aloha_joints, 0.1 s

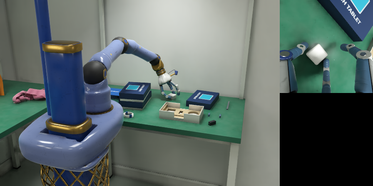R joints -7 73 -37 56 8 54 164, 665 -211 832, -1 -47 -88, -99 -11 7, 72, tips 0 -61 146, 44 25 146, -18 10 146. Torso joints 553. Base. Camera -1086 -645 1463, 89 33 -32, 35 -94 -1
[-0.127, 1.281, -0.639, 0.970, 0.144, 0.937, 2.857, 0.51, 0.000, -0.061, 0.146, 0.044, 0.025, 0.146, -0.018, 0.010, 0.146, 0.553, 0.000, 0.000, 0.000]

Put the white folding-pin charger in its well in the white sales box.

[-0.127, 1.280, -0.639, 0.970, 0.144, 0.937, 2.857, 0.44, 0.000, -0.046, 0.146, 0.044, 0.025, 0.146, -0.011, 0.006, 0.146, 0.553, 0.000, 0.000, 0.000]
